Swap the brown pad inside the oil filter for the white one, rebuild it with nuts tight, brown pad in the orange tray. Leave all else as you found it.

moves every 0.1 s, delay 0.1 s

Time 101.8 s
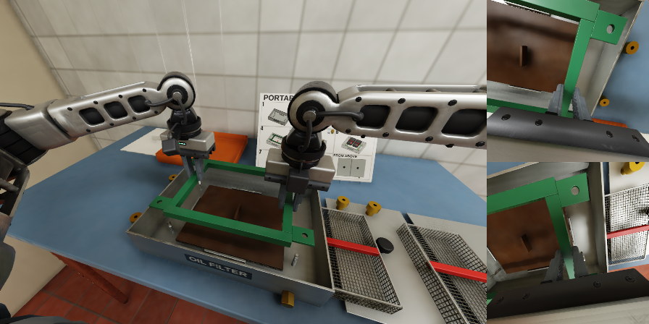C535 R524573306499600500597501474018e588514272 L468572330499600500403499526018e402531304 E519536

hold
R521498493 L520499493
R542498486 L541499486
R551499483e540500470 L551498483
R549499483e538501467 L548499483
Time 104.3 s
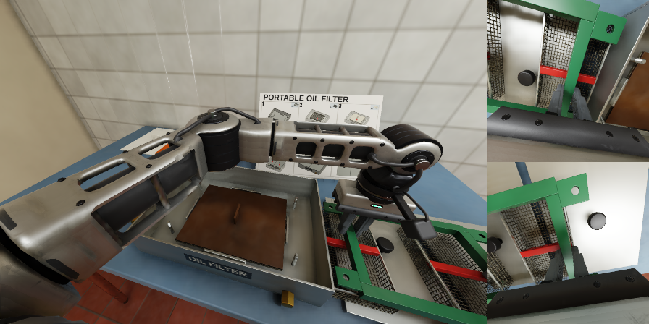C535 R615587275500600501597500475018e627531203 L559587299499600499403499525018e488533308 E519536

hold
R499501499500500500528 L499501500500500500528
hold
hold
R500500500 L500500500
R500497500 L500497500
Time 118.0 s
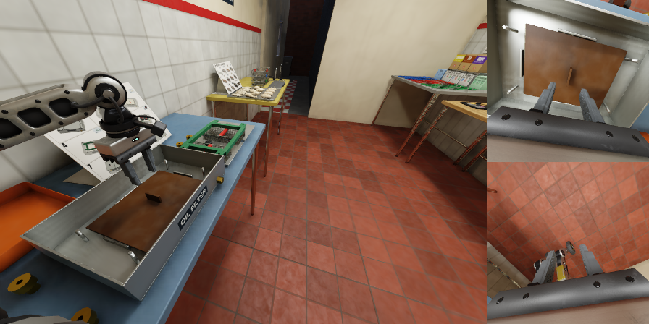C535 R615568275499600500581501441046e627528205 L433573331500600500469500405046e382533281 E519536

hold
L498518497500501500500
L497536494500502500500
L497539495
L499533498
L500530499
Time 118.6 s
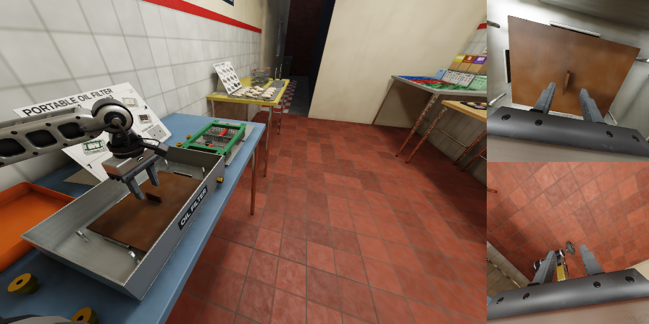C535 R615568275499600500581501441046e627528205 L432586329500600500468500405046e381535278 E519536

L500526500
L500515500
L500505500
hold
L500501500500500500460
L500501500500500500460
L500500500500500500460
hold
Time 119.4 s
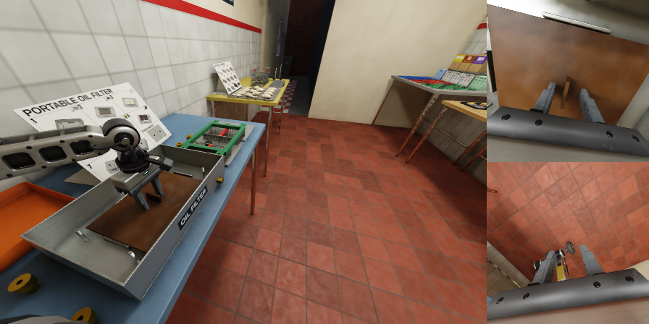C535 R615568275499600500581501441046e627528205 L432595329500600500468500405046e381536278 E519536

hold
L500501500500500500460
L500501500500500500486
hold
L500499500
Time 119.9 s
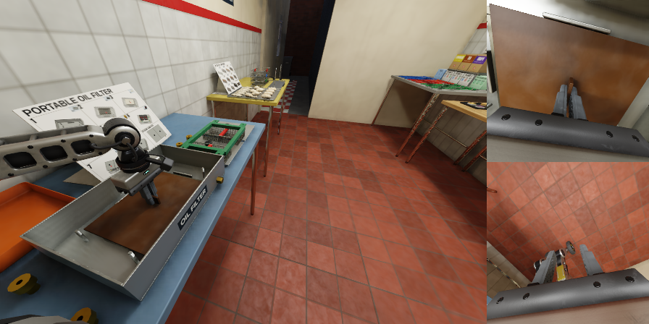C535 R615568275499600500581501441046e627528205 L432595329500600499468499405006e381536278 E519536

L500492500
L500482501
L500470500
L500462500
L500458500
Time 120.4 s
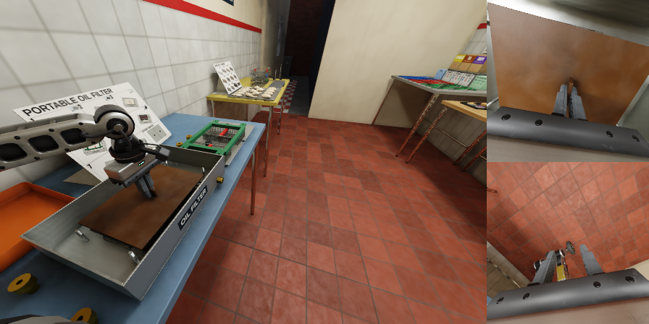C535 R615568275499600500581501441046e627528205 L432585329500600500468500405006e381535278 E519536

L500461500
L500476500
hold
hold
hold
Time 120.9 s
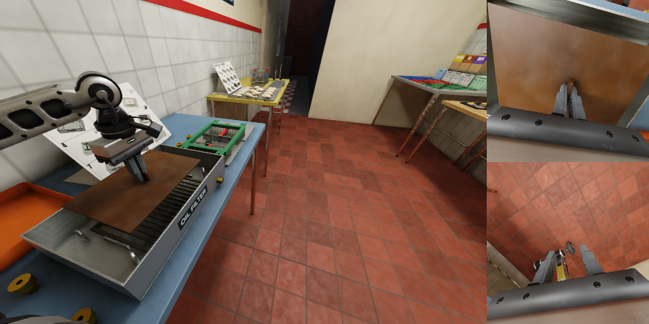C535 R615568275499600500581501441046e627528205 L432572329500600500468500405005e381534279 E519536

L484500484
L468500469
Re501500500 L462499462e482502447
L462499463
L462500467
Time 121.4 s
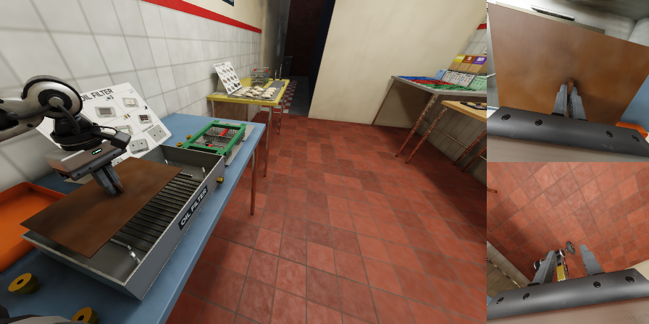C535 R615568275499600500581501441046e627528205 L419573316500600501467501405005e376534264 E519536

L459500471
Re500501500 L454499481e500494457
L450499489e502487463
L448499492499499501500e503487473
L448499493e503493481
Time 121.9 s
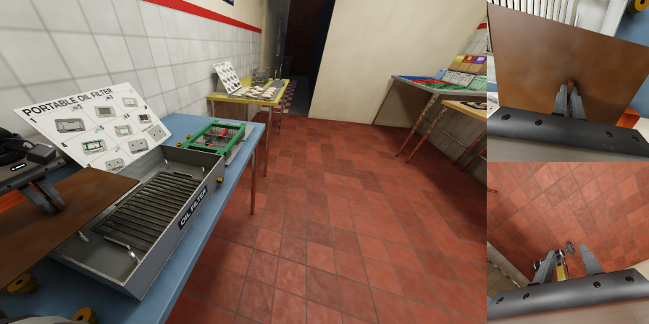C535 R615568275499600500581501441046e627528205 L397572305501600500467500405005e374532238 E519536

L448500493
L448500493e503491487
L448500493e502491493
L448499493
L448499494
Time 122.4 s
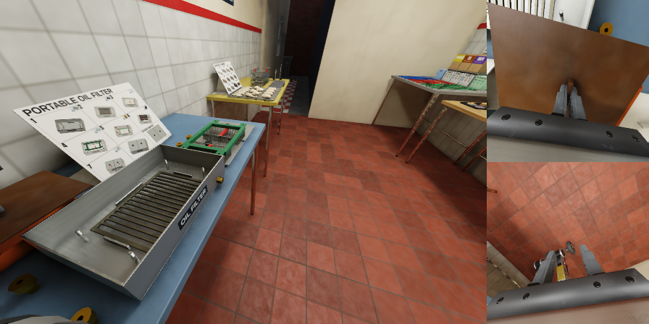C535 R615568275499600500581501441046e627528205 L368573301500600499468499405005e375528230 E519536

L449501494
L454506494
L461513495500499501500
L477528498e499509504
L492540500
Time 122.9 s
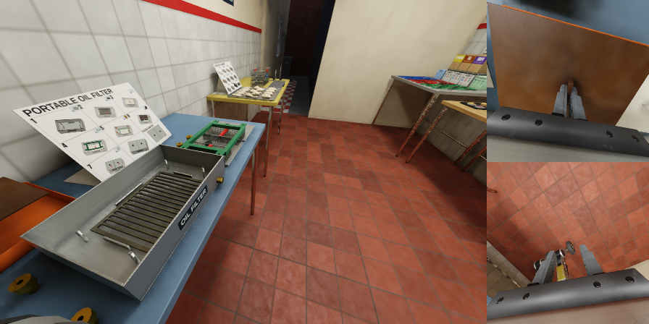C535 R615568275499600500581501441046e627528205 L340577297500600499469499405005e375527233 E519536

L500529502
L501509501
hold
hold
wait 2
L500516499
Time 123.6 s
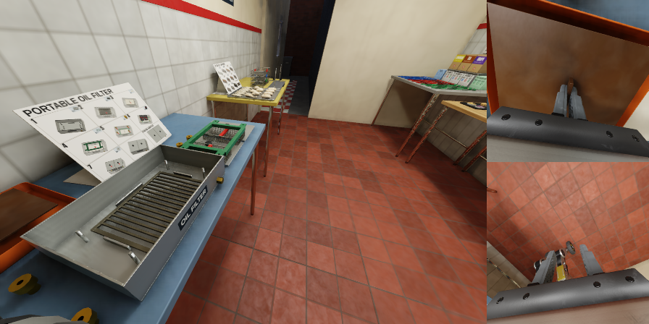C535 R615568275499600500581501441046e627528205 L340587297500600499469499405005e374530234 E519536

L500531498
L500530499
L500520500e500508500
L500510500e500506500
hold
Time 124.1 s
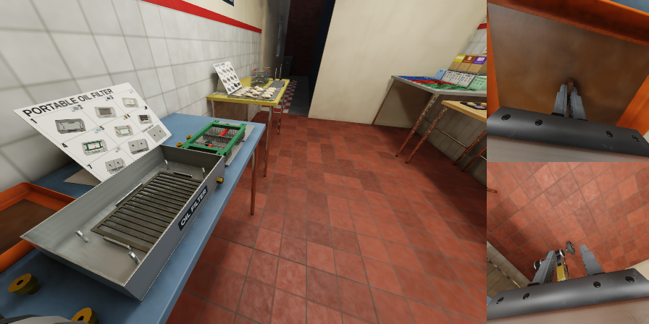C535 R615568275499600500581501441046e627528205 L339599296500600499469499405006e374532234 E519536

hold
hold
L500502499500500500540
hold
hold
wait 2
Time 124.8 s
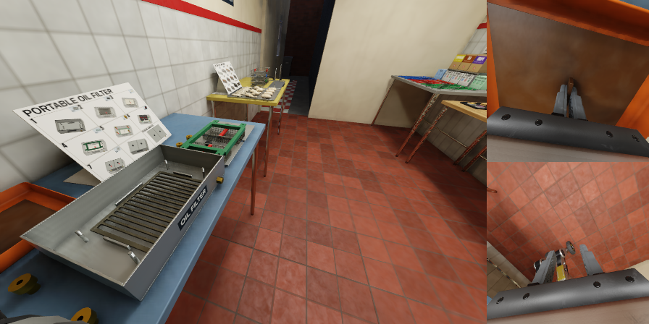C535 R615568275499600500581501441046e627528205 L339599297500600500469500405006e374533234 E519536

hold
hold
hold
L500494500
L500481500
L500472500
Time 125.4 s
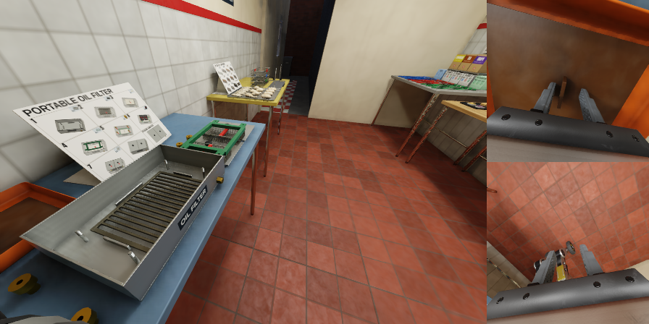C535 R615568275499600500581501441046e627528205 L339598296500600500469500405045e374533234 E519536

L500469500
L498467497499507500500
L496464490499519499500e501495496
L491469479499527498500e503497489
L484482465499529499500e504498482
